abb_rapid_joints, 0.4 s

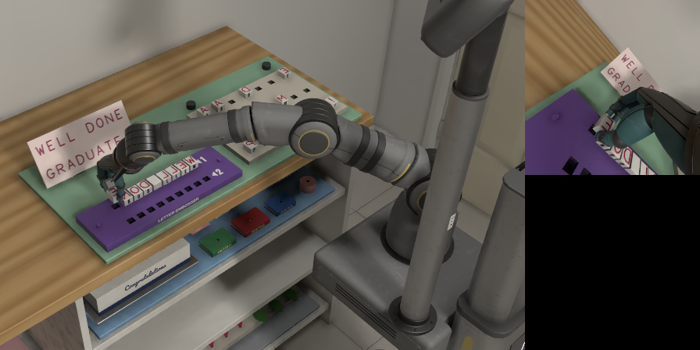R joints -47 56 2 49 -35 53 62, 532 419 71, 0 0 -100, 100 3 0, 24, tips 13 20 105, 18 57 105, 3 56 106. Torso joints 524. Base. Camera -519 987 1146, 55 -51 -66, -66 -75 3
MoveAbsJ [-46.7,55.9,2.2,48.6,-35.1,53.3,61.6], vmax, fine, tool0;
g_MoveTo 24.0;
Set_thumb [13.2,19.6,104.6];
Set_index [18.1,56.6,105.3];
Set_middle [3.0,56.0,105.7];
Set_torso [523.5];
Set_base [0.0,0.0,0.0];

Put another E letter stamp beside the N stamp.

MoveAbsJ [-46.8,56.3,2.1,48.6,-35.2,52.8,61.9], vmax, fine, tool0;
g_MoveTo 9.3;
Set_thumb [13.4,27.3,103.2];
Set_index [17.9,52.0,104.2];
Set_middle [3.1,52.4,104.5];
Set_base [-0.1,-0.1,0.0];
